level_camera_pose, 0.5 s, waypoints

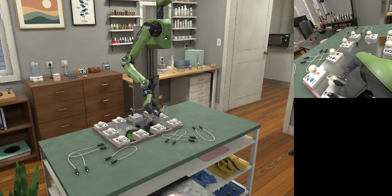R 57 521 1382, 62 70 -35, -57 9 -82, 9, tips 15 30 124, 15 64 125, 6 44 69, -10 40 65. Base. Camera 1415, -1 29 96, 100 2 0
R514630595562570465443509418009t500500500i500500500m500500500r500500500 B500500500

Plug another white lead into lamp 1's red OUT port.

R516632595562570466444509418001t501504500i501496499m500500504
